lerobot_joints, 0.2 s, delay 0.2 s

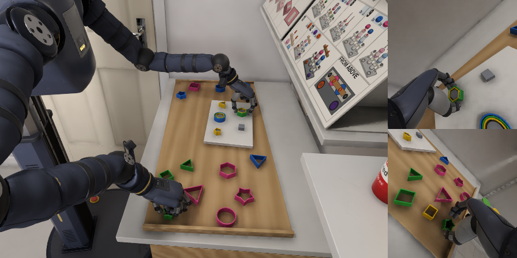R joints 28 82 -86 130 -7 -48 93, 326 -312 39, 0 0 -100, 100 3 0, 36, tips 15 21 125, 24 72 125, 6 73 125, -10 40 66, -21 39 59. L joints 34 12 -31 72 20 -60 10, 651 122 44, 1 0 -100, -96 27 -1, 34, tips 15 -21 124, 24 -70 125, 7 -71 125, -10 -42 56, -22 -42 51. Torso joints 758. Base. Camera 336 -756 660, 10 78 -62, 99 -13 0
{"right_j1.pos": 28.0, "right_j2.pos": 81.7, "right_j3.pos": -85.9, "right_j4.pos": 130.3, "right_j5.pos": -6.6, "right_j6.pos": -47.7, "right_j7.pos": 92.6, "right_grip.pos": 38, "right_thumb_x.pos": 15.3, "right_thumb_y.pos": 21.3, "right_thumb_z.pos": 124.7, "right_index_x.pos": 23.6, "right_index_y.pos": 72.4, "right_index_z.pos": 125.3, "right_middle_x.pos": 6.5, "right_middle_y.pos": 72.9, "right_middle_z.pos": 125.5, "right_ring_x.pos": -10.0, "right_ring_y.pos": 40.3, "right_ring_z.pos": 65.8, "right_little_x.pos": -21.1, "right_little_y.pos": 39.3, "right_little_z.pos": 59.2, "left_j1.pos": 34.1, "left_j2.pos": 12.1, "left_j3.pos": -30.7, "left_j4.pos": 71.8, "left_j5.pos": 19.6, "left_j6.pos": -60.0, "left_j7.pos": 10.2, "left_grip.pos": 36, "left_thumb_x.pos": 15.1, "left_thumb_y.pos": -21.1, "left_thumb_z.pos": 124.0, "left_index_x.pos": 23.6, "left_index_y.pos": -70.4, "left_index_z.pos": 125.3, "left_middle_x.pos": 6.7, "left_middle_y.pos": -70.6, "left_middle_z.pos": 124.8, "left_ring_x.pos": -10.4, "left_ring_y.pos": -42.4, "left_ring_z.pos": 55.7, "left_little_x.pos": -22.0, "left_little_y.pos": -41.7, "left_little_z.pos": 51.0, "t1.pos": 757.5, "forward.pos": 0.0, "left.pos": 0.0, "turn_left.pos": 0.0}

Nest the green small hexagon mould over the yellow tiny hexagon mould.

{"right_j1.pos": 27.3, "right_j2.pos": 80.6, "right_j3.pos": -86.0, "right_j4.pos": 128.9, "right_j5.pos": -7.9, "right_j6.pos": -47.6, "right_j7.pos": 93.5, "right_grip.pos": 39, "right_thumb_x.pos": 15.5, "right_thumb_y.pos": 21.0, "right_thumb_z.pos": 124.7, "right_index_x.pos": 23.6, "right_index_y.pos": 72.5, "right_index_z.pos": 125.3, "right_middle_x.pos": 6.4, "right_middle_y.pos": 72.6, "right_middle_z.pos": 125.4, "right_ring_x.pos": -10.0, "right_ring_y.pos": 40.3, "right_ring_z.pos": 65.7, "right_little_x.pos": -21.2, "right_little_y.pos": 39.4, "right_little_z.pos": 58.8, "left_j1.pos": 34.1, "left_j2.pos": 12.1, "left_j3.pos": -30.7, "left_j4.pos": 71.8, "left_j5.pos": 19.6, "left_j6.pos": -60.0, "left_j7.pos": 10.1, "left_grip.pos": 20, "left_thumb_x.pos": 15.9, "left_thumb_y.pos": -31.6, "left_thumb_z.pos": 122.1, "left_index_x.pos": 22.9, "left_index_y.pos": -63.9, "left_index_z.pos": 123.4, "left_middle_x.pos": 6.1, "left_middle_y.pos": -66.0, "left_middle_z.pos": 123.7, "left_ring_x.pos": -10.6, "left_ring_y.pos": -42.6, "left_ring_z.pos": 55.5, "left_little_x.pos": -21.4, "left_little_y.pos": -41.3, "left_little_z.pos": 51.4, "t1.pos": 757.5, "forward.pos": 0.0, "left.pos": 0.0, "turn_left.pos": 0.0}
